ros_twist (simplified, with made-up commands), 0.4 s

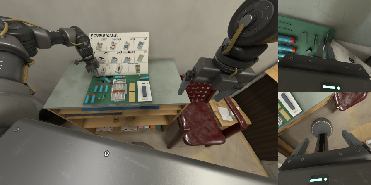R 337 -146 1171, 0 0 -100, 0 -100 0, 110. L 577 450 916, 0 0 -100, 97 25 0, 10. Base. Camera 121 15 1430, 57 12 -81, 21 -98 0

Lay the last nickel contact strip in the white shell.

right_twist: {linear: {x: 0.000, y: 0.000, z: 0.000}, angular: {x: 0.00, y: 0.00, z: 0.00}}
right_gripper: {position: 0.110}
left_twist: {linear: {x: 0.001, y: -0.001, z: 0.001}, angular: {x: 0.00, y: 0.00, z: 0.00}}
left_gripper: {position: 0.000}
cmd_vel: {linear: {x: 0.000, y: 0.000}, angular: {z: 0.000}}
